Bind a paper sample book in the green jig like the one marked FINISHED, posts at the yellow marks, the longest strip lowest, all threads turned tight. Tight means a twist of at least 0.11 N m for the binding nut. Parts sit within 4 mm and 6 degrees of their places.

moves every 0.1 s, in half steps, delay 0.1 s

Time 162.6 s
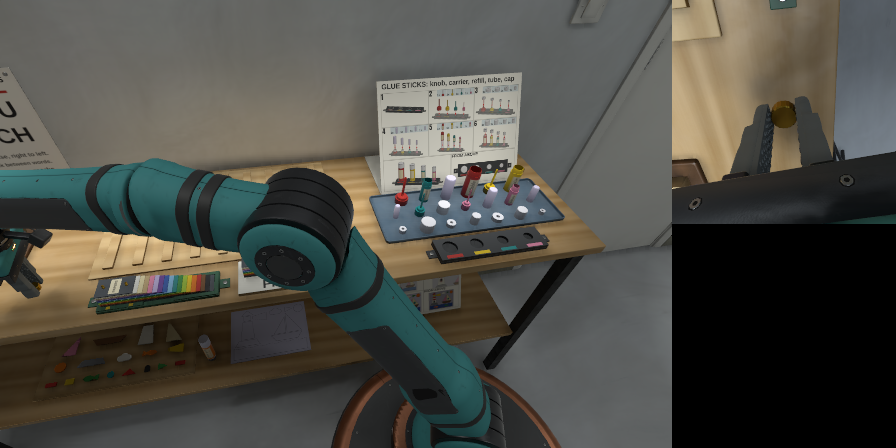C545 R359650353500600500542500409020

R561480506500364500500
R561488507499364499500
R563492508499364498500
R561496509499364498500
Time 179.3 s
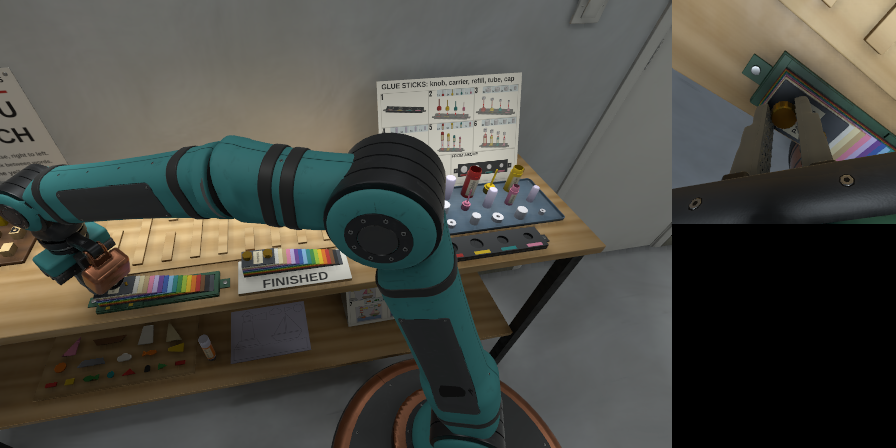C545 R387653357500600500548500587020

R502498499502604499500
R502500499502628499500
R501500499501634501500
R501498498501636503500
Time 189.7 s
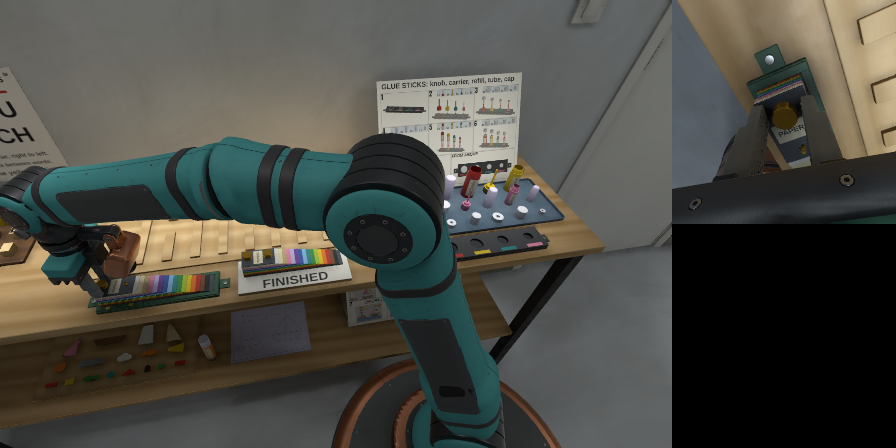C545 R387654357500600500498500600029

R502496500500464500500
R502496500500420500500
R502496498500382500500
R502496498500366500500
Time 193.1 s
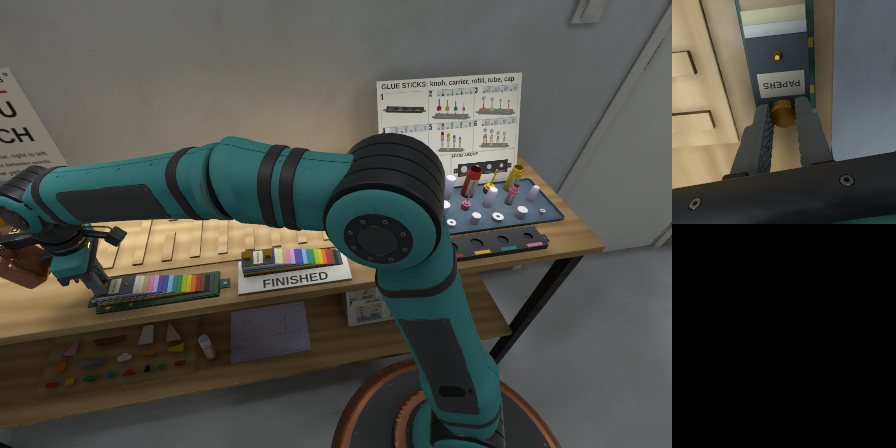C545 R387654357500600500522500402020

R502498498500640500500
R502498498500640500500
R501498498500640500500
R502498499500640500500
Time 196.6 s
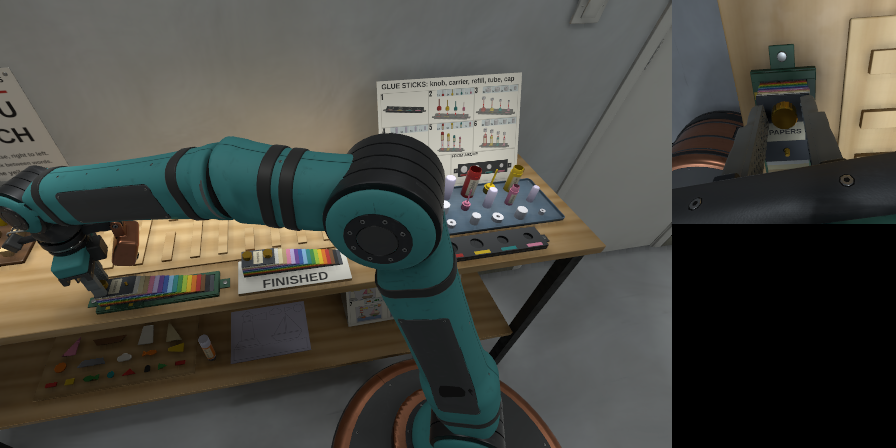C545 R387654357500600500456500590029

R503496499500368500500
R503496500500368500500
R502496499500374500500
R502498499500410500500
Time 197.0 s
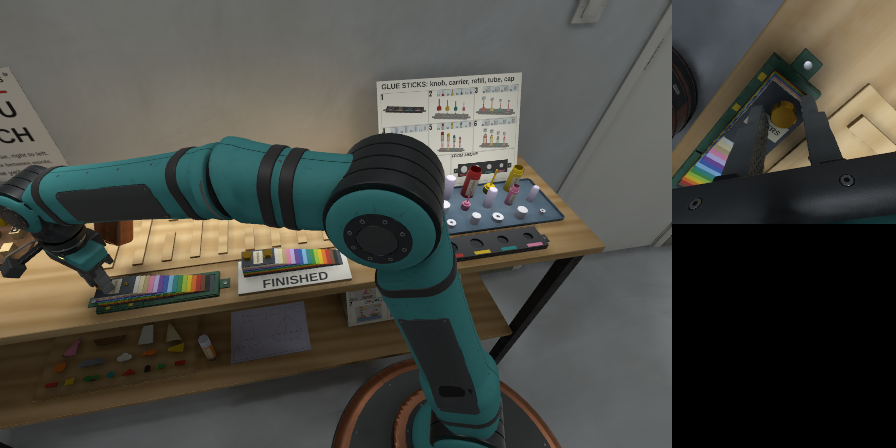C545 R387654357500600500405500533029

R501498498500454502471
R502498498500486502500
hold
R502496500
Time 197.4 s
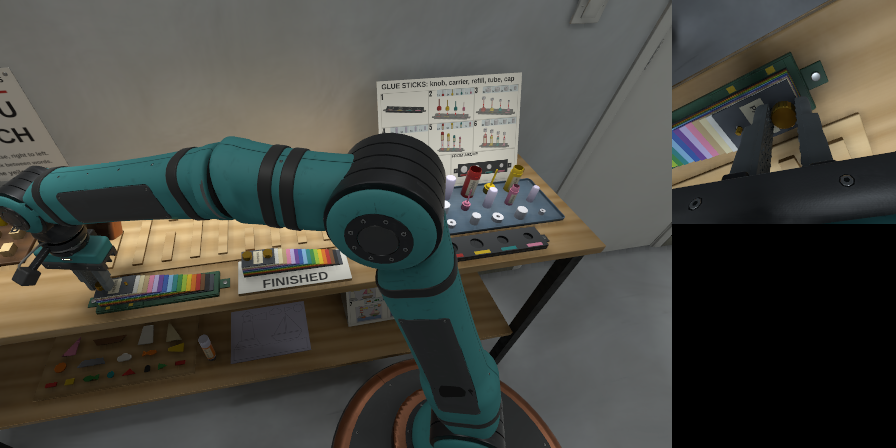C545 R387654357500600500400500503020

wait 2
R502496498500546500500
R502498498500592500500
R502498498500630500500
R502498500500640500500
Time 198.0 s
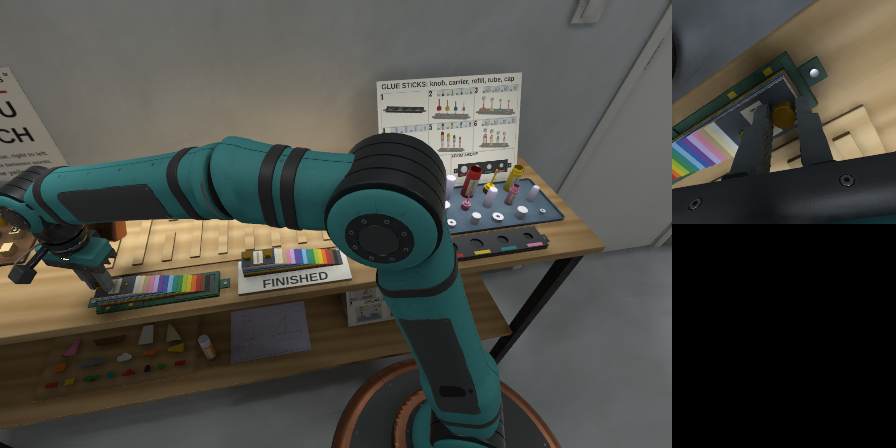C545 R387654357500600500403500524021

R502498499500642500500
R502498499500640500500
R501498498500608500500
R501498498500564500500
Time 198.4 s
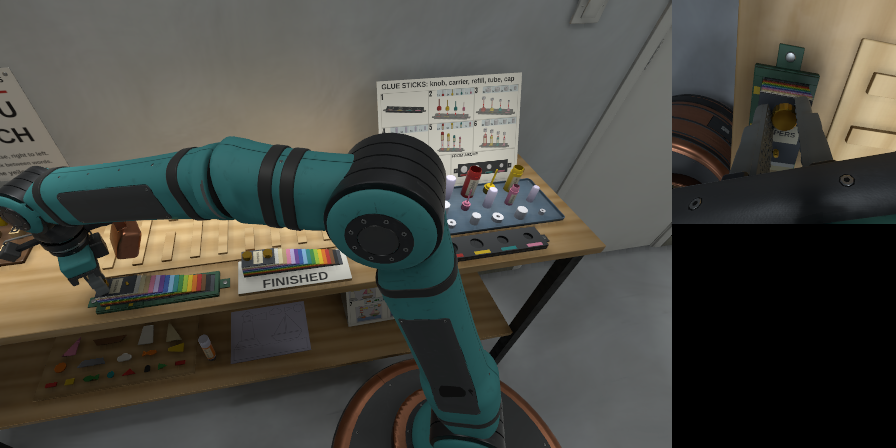C545 R387654357500600500452500587020

hold
hold
hold
R502496499500516500500
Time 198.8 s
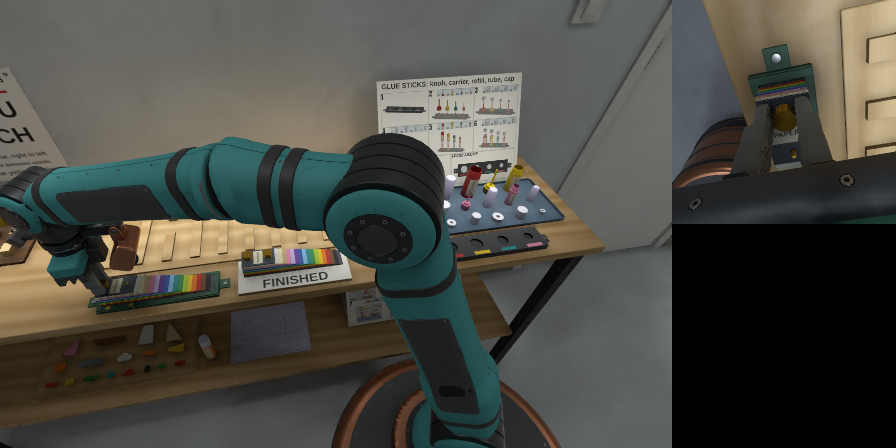C545 R386654357500600500478500597020

R502496499500528500500
R502496498500528500500
hold
hold
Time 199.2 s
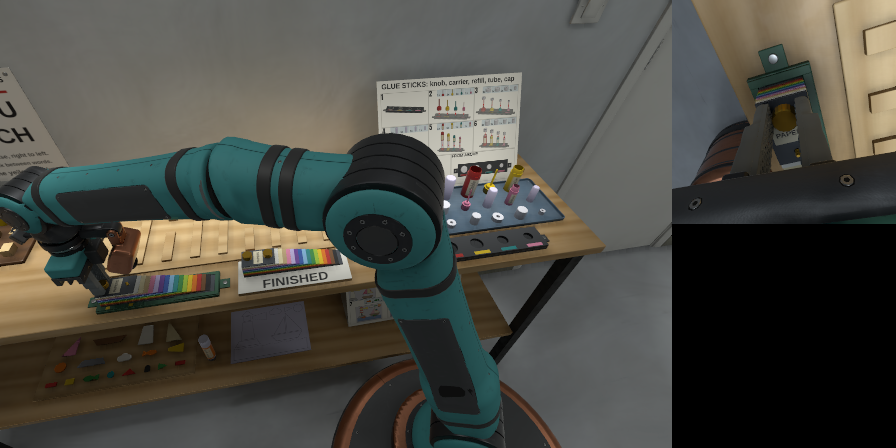C545 R386654357500600500489500599020

hold
R502498498500502500510
R502498498500502500509
hold
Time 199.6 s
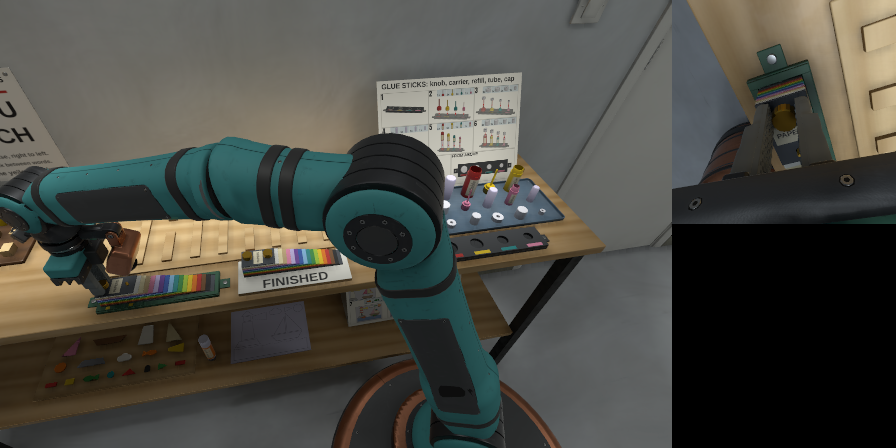C545 R386654357500600500491500600028

hold
R502496500500492500500
R502494500500456500500
R502494500500414500500
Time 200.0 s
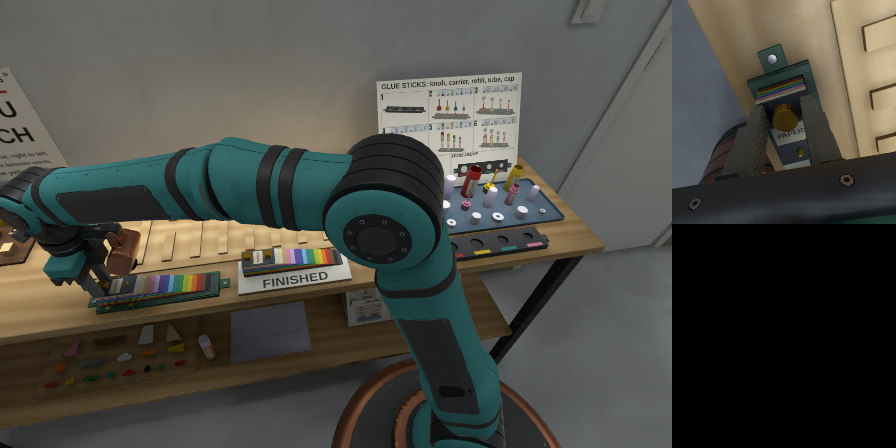C545 R386654357500600500489500599029

R502494498500382500500
R502496499500370500500
R504496497500368500500
R504496498500368500500
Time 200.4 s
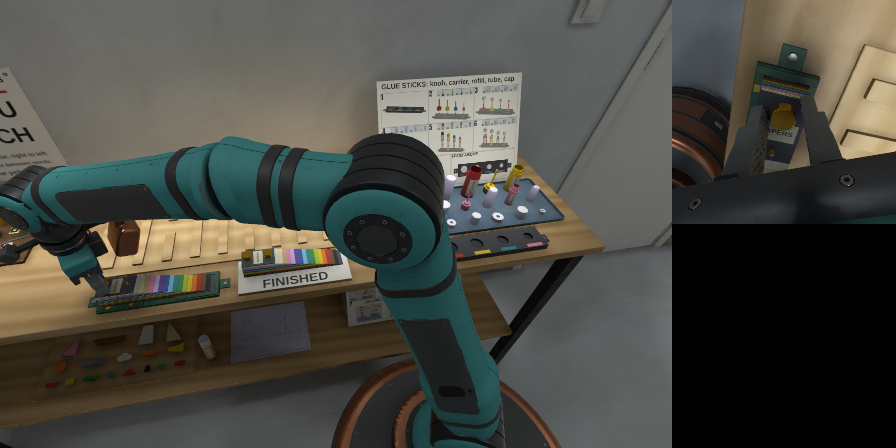C545 R386654357500600500430500571029

R503496497500368500500
R502496499500376500500
R502498499500412500500
R502498500500454500471
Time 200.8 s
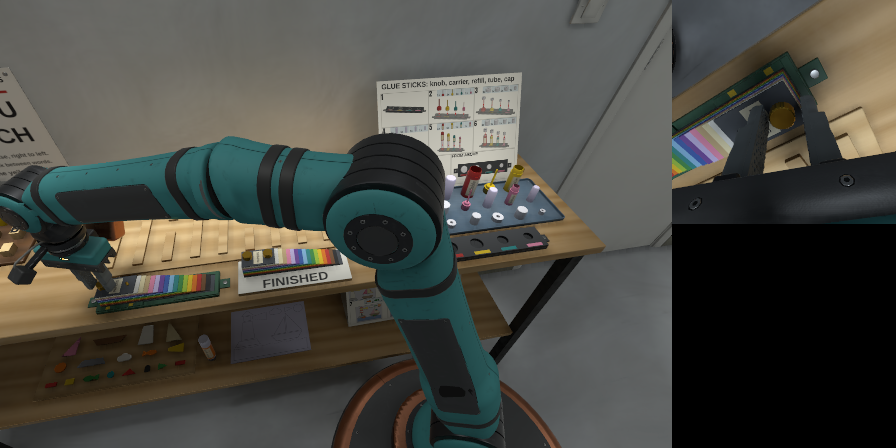C545 R387654357500600500400500503029

hold
R502496498500498502500
hold
hold
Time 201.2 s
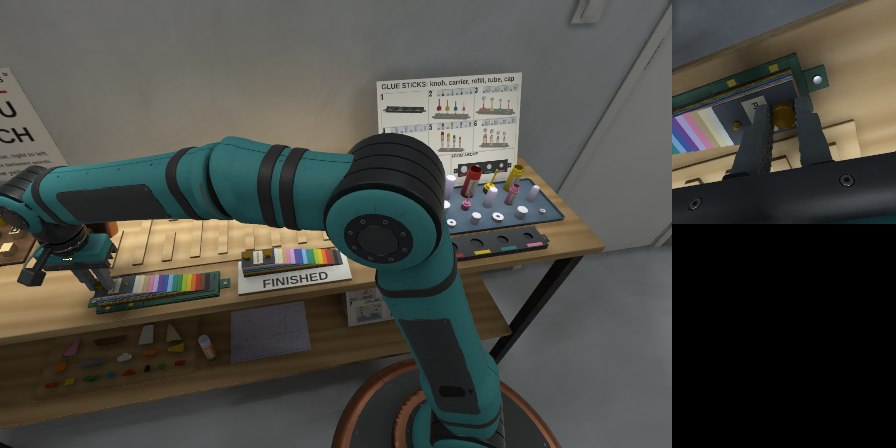C545 R387654357500600500400500491020

hold
R500498498500546500500
R500498498500592500500
R500498500500630500500
R502498500500640502500
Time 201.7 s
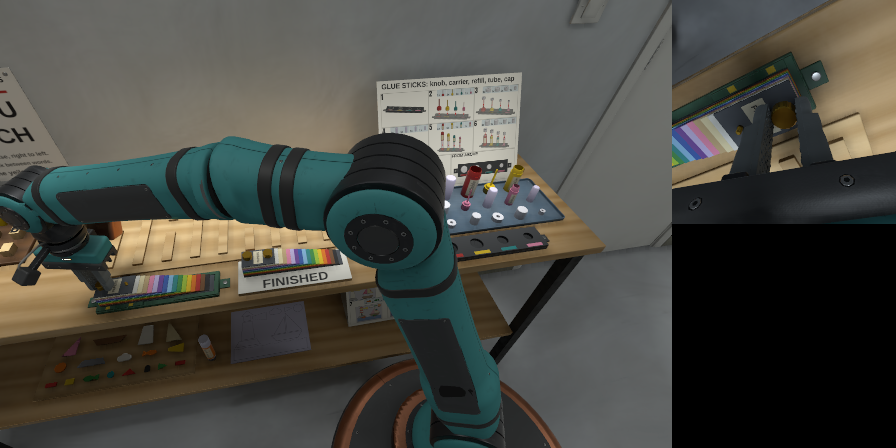C545 R387654357500600500401500512021

R502498499501640502500
R502498499500640500500
R501498499500608500500
R501498498500564500500
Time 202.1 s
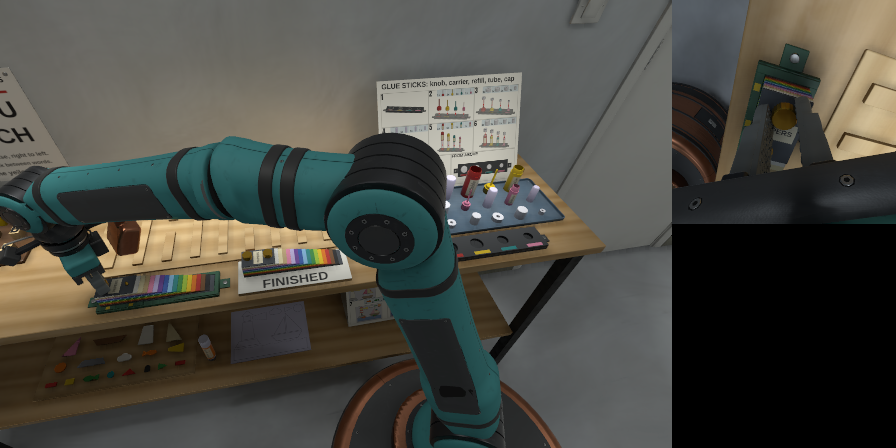C545 R387654357500600500441499581020

hold
hold
hold
R503498499500500500512
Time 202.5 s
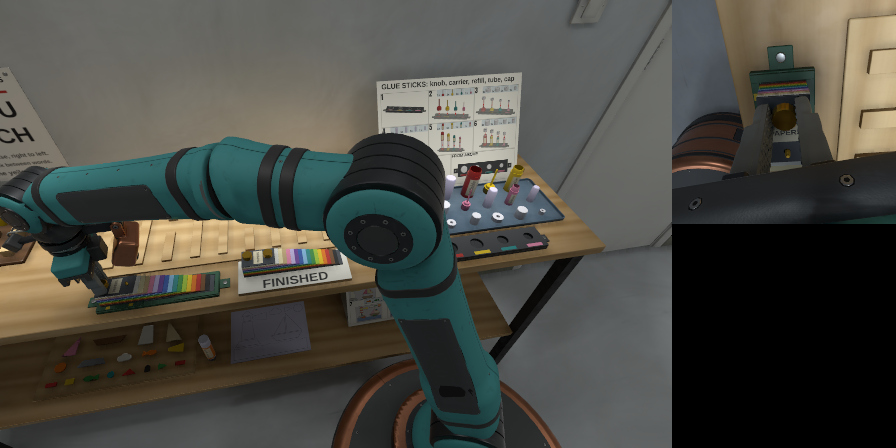C545 R386654357500600501466499594020

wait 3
R503496499
hold
hold
R503474499
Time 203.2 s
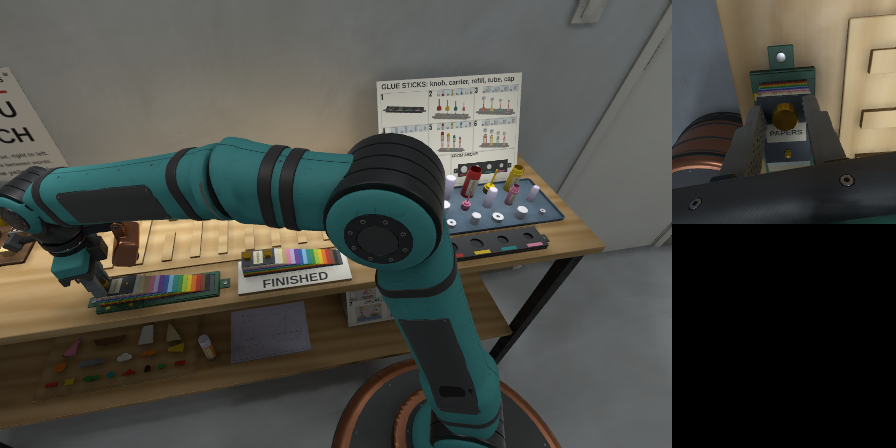C545 R386654357500600500466500594032

R508450501
R536428511
R573426522500502500500
R610432536
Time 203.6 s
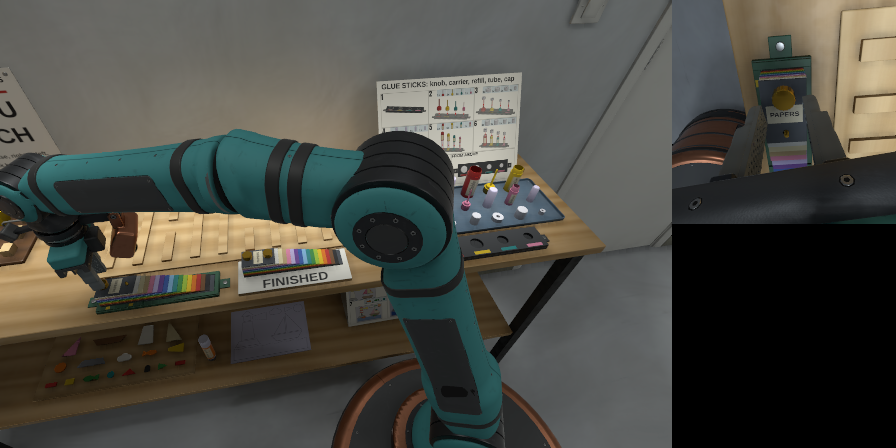C545 R389647358500600501466500594032

R634444542
R646454548500502500500
R654460551
R658462552500504500500
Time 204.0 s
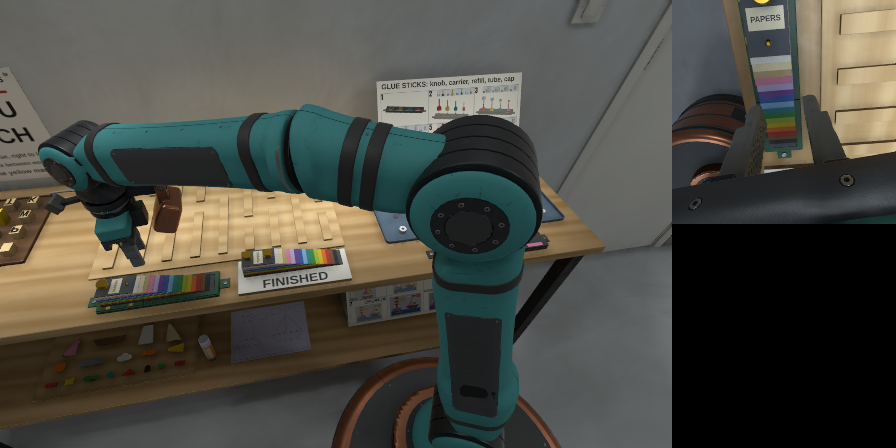C545 R411637365499600500467500594032

R660464552
R661468554501504498500
R661470554
R661474554501504498500
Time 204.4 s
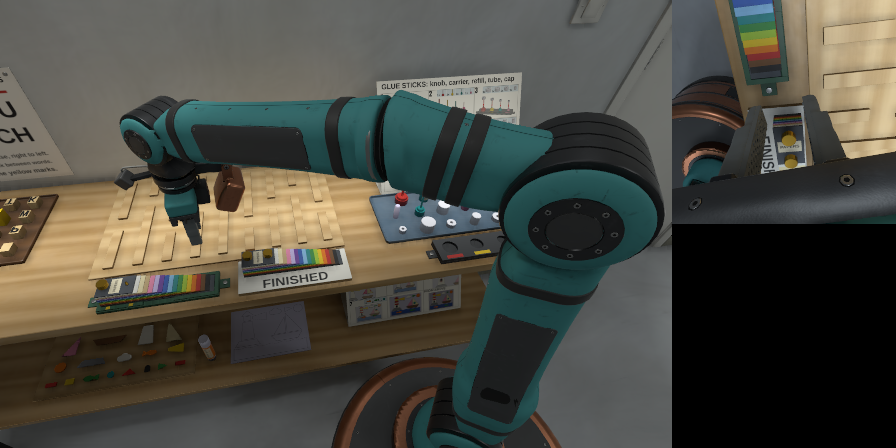C545 R438632374499600500469500595032

R662474553
R662478552
R663478554501502498500
R663482555
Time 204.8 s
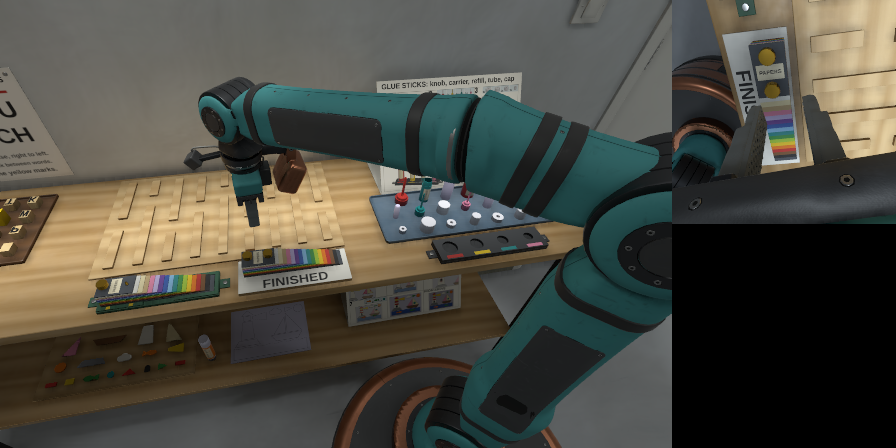C545 R465628384499600500470500595032

R663482555501504498500
R663484555
R663484554502504499500
R663488555
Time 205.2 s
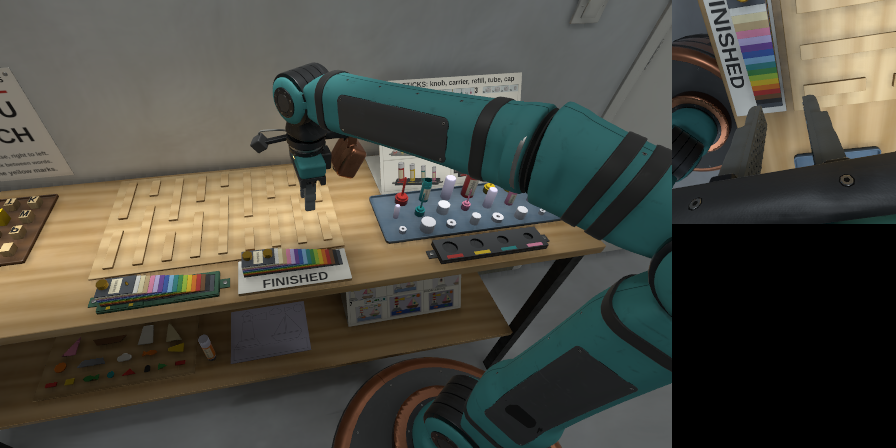C545 R493625393499600499472501596032

R663488554502504499500
R663490555
R661490554501504496500
R661490555
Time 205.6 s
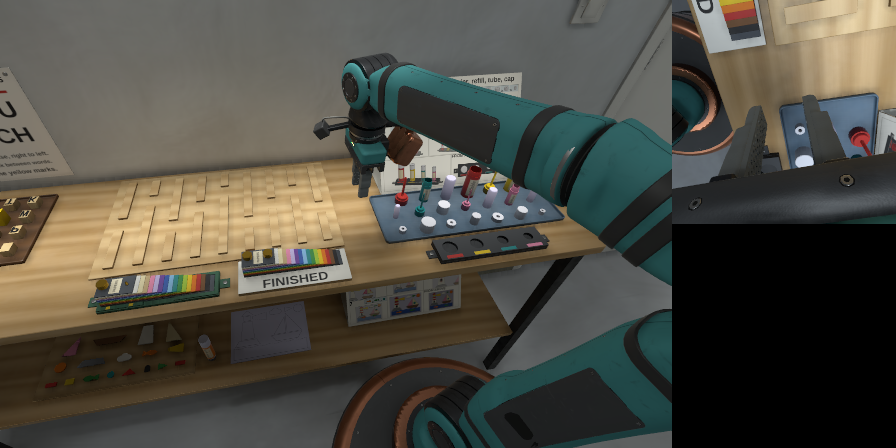C545 R520624402498600500473500596032

R663492555501504496500
R663492556
R663494556
R663494556501502496500
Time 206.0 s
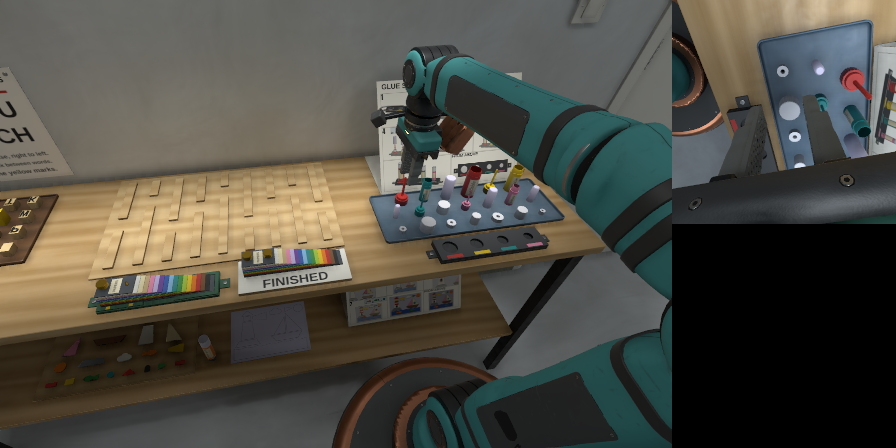C545 R547623412499600500475500597032

R663496556501504496500
R663496556
R664496555
R665496556500502498500
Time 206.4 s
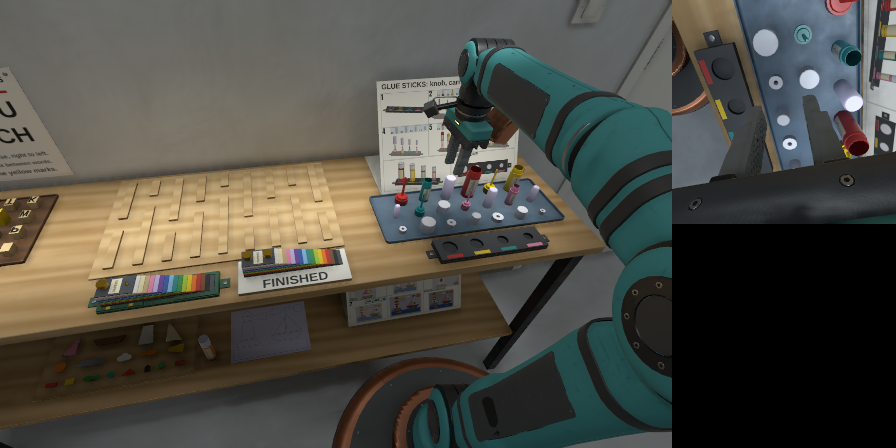C545 R574622421499600500477500597032

R666496556500504498500
R666496556
R664496556
R662496556501502496500
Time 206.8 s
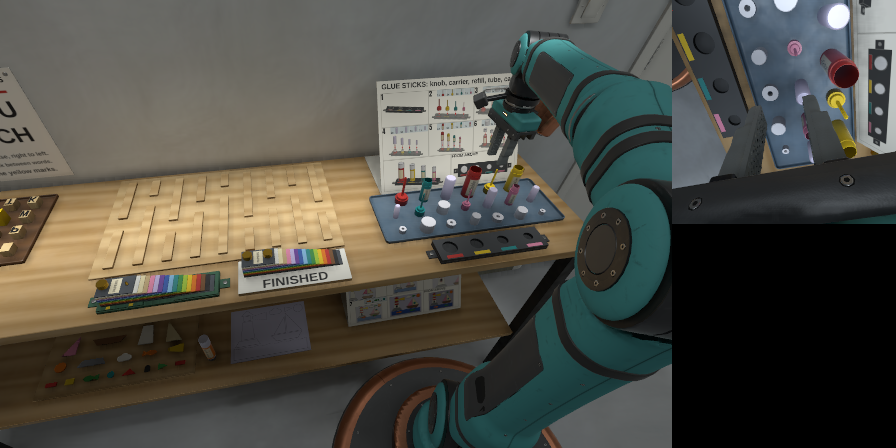C545 R602622431499600499479500598032

R656498553
R635498546500504498500
R607496535
R565496522
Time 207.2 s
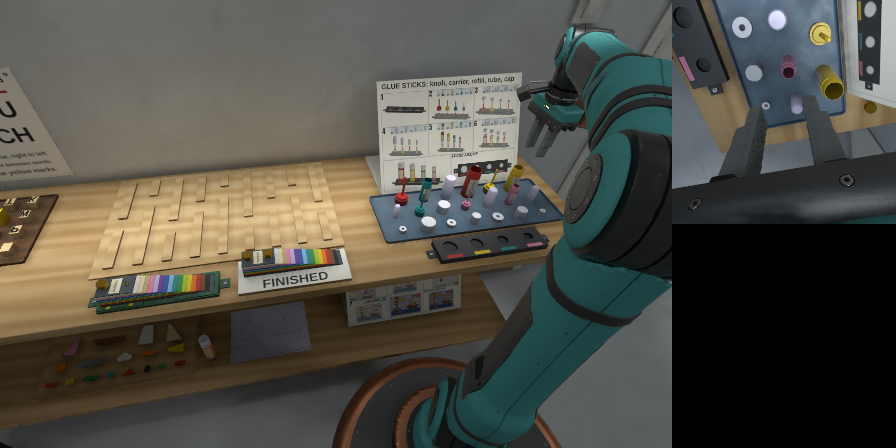C545 R627621439499600500480500598032

R531496510
hold
hold
hold
hold
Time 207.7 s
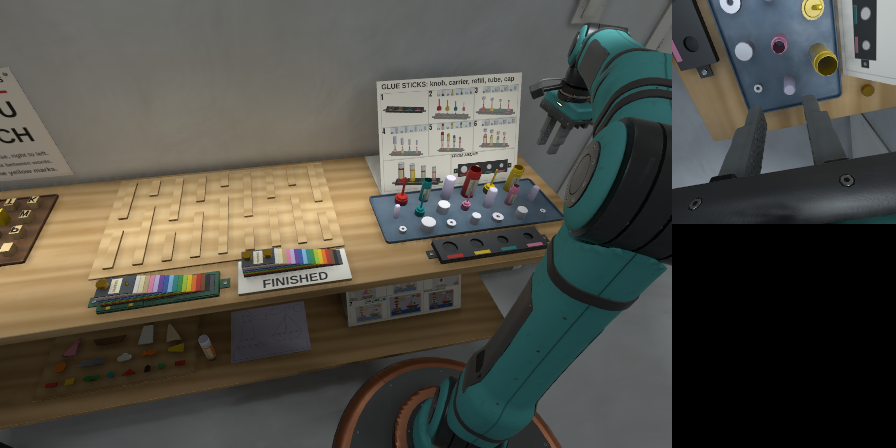C545 R633621441499600500480500598032

hold
R498498498
R496498497
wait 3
R508506510501508506500
R520514524499518514500
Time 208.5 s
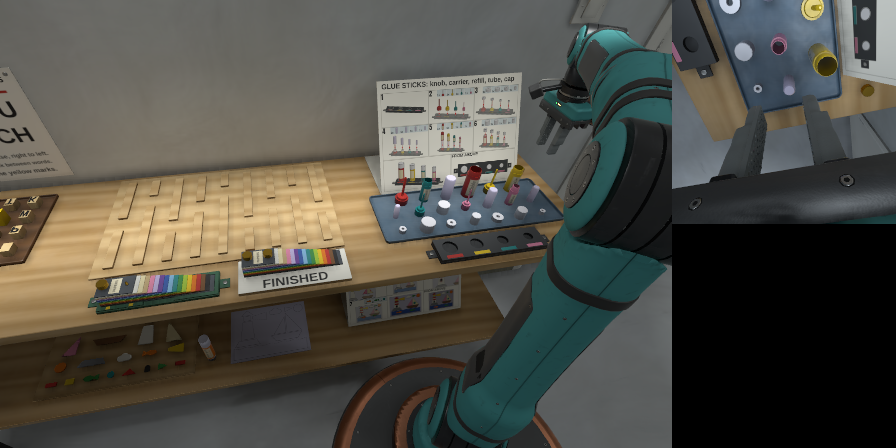C545 R633621441500600500480500598032

R532526543498532522500
R540532555498540528500
R542536561498544532500
R545538564502546534500
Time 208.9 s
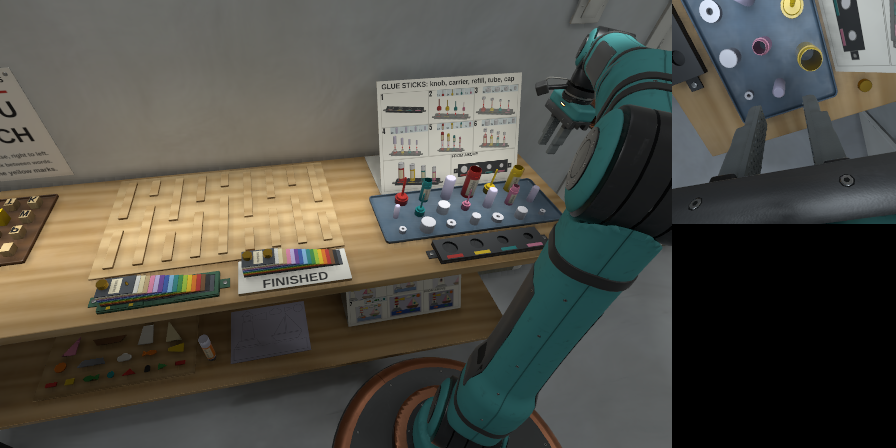C545 R637625448489599500495500600032

R543542565505546534500
R542546567507546534500
R537556569509546531500
R533564571511546530500
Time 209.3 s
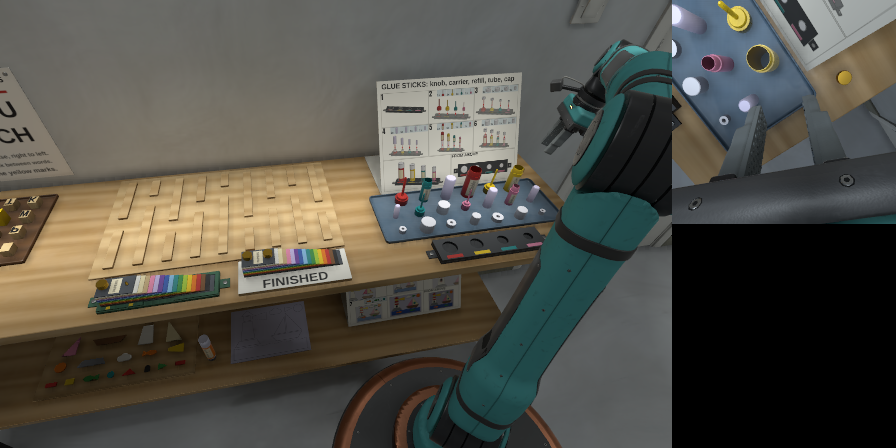C545 R645633459470595507522500597032

R520572565511540524500
R509578559510534520500
R495580548508524512500
R489578539505518506500
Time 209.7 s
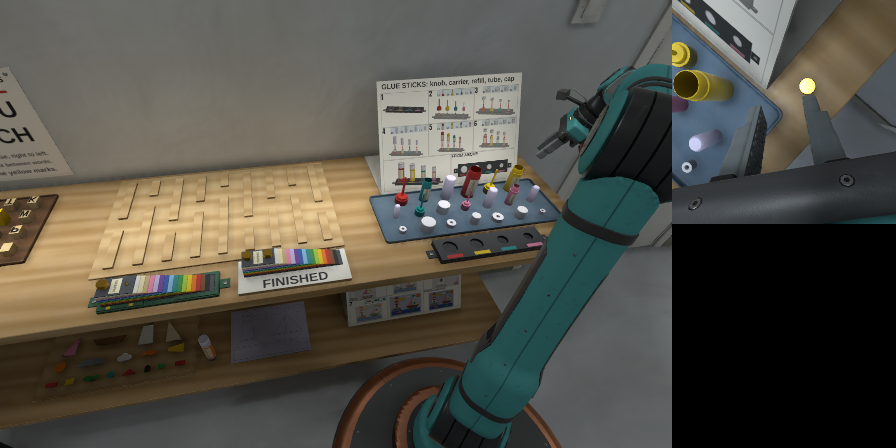C545 R649645471459589521545500589032

R484566529504512503500
R486550520503508501500
R492528510501506502500
R495512503
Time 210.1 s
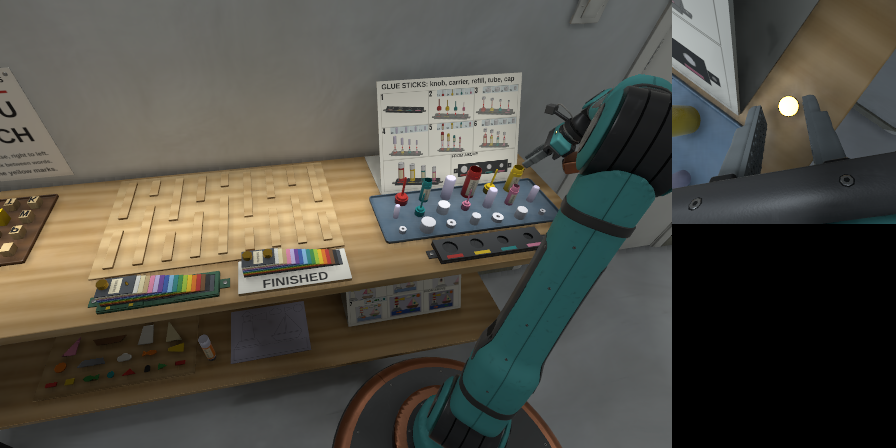C545 R647657477458587526553500585032

hold
hold
hold
R499506498
R499514498502498499500
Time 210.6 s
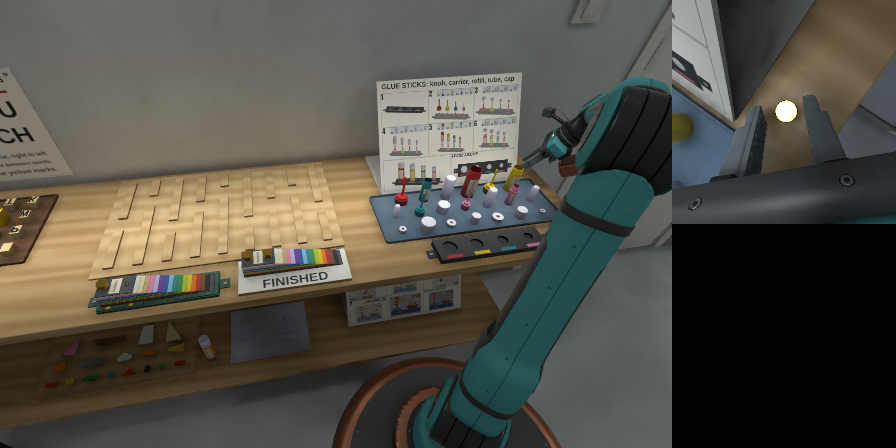C545 R647659478458586527554500584032

R499520498
R499520498
R499516498
R499512498
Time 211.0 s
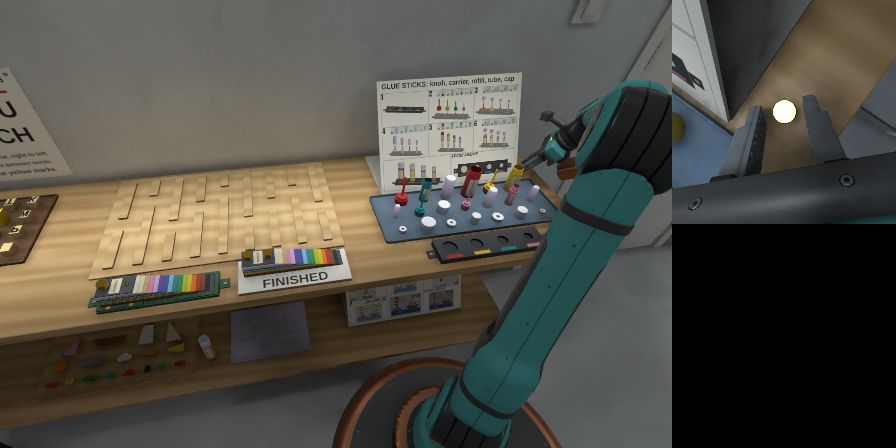C545 R647662478458586527554500584032

hold
R498500497500500500484
hold
hold
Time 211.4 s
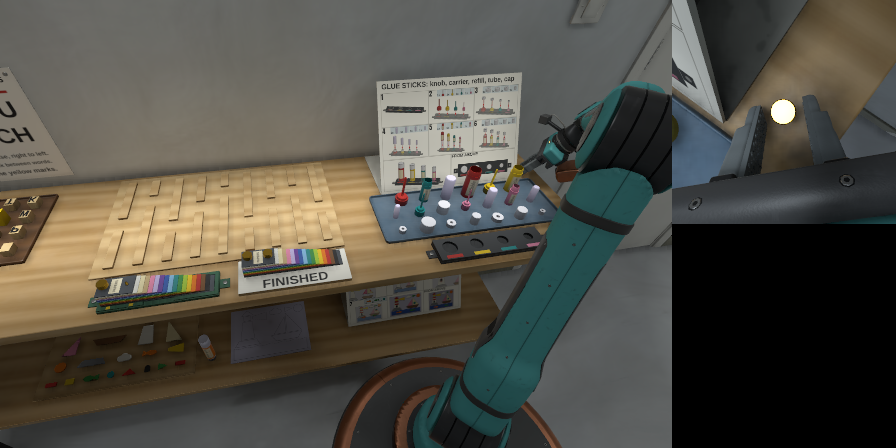C545 R647664478458586527554500584024

hold
hold
R499496498500500500494
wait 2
R499478498
R500458496
R501430487
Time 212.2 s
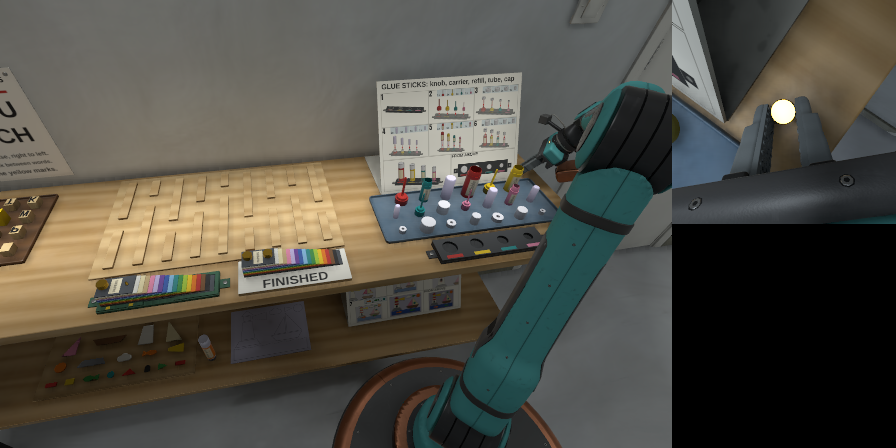C545 R647664478457586527554500584020

R503412472500496500500
R507402448500490500500
R510396425500486500500
R508394402500480500500
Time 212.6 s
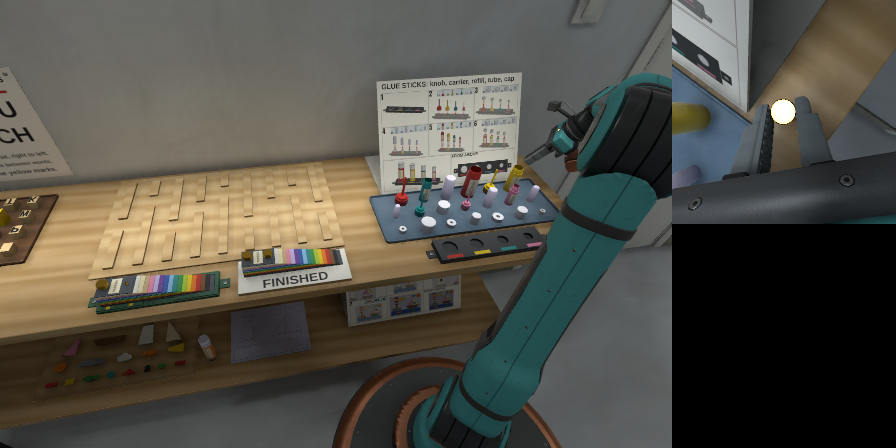C545 R647651474457587526552500585020

R498396388500472500500
R465408385500458500500
R428424388498446501500
R384450405498434501500
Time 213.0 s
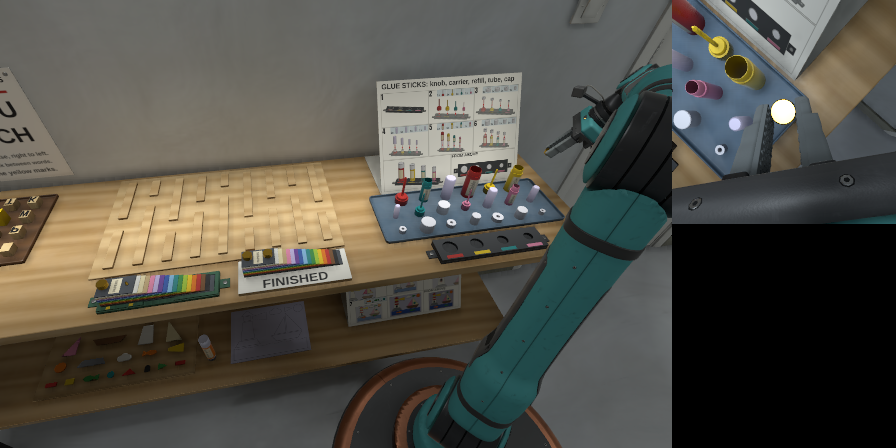C545 R647634457454586520539499592020

R358470424498428501500
R341488439498424500500
R337496446500424500500
R336498448500426502500
